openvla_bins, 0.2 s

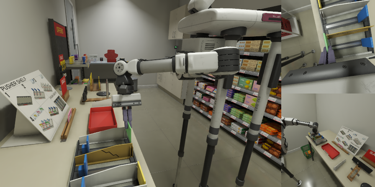R -49 124 597, 9 99 -8, -96 6 -26, 3. Base. Camera 404, 3 -95 -30

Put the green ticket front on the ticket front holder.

108 107 135 128 128 128 0 128 128 128
